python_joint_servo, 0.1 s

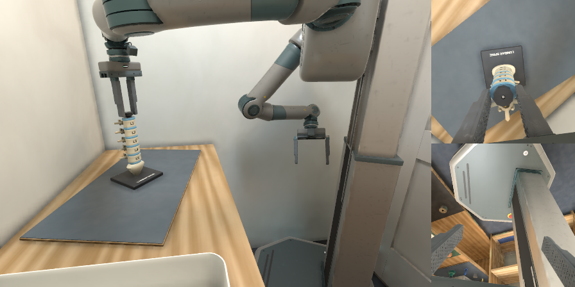R joints 44 -13 147 130 -44 -99 -56, 45 -220 766, -10 52 -85, -99 0 12, 128. L joints 82 40 -82 86 -96 92 -145, 679 276 1066, -1 -1 -100, 17 99 -1, 40. Torso joints 846. Base. Camera 111 863 1192, 36 -88 -31, -93 -37 -2
right.servo_j([0.760, -0.221, 2.560, 2.266, -0.761, -1.730, -0.977])
right.gripper.move(0.128)
left.servo_j([1.431, 0.703, -1.431, 1.498, -1.676, 1.609, -2.524])
left.gripper.move(0.040)
torso.move(0.846)
base.move(0.000, 0.000, 0.000)

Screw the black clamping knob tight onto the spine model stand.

left.servo_j([1.417, 0.703, -1.408, 1.498, -1.687, 1.618, -1.937])
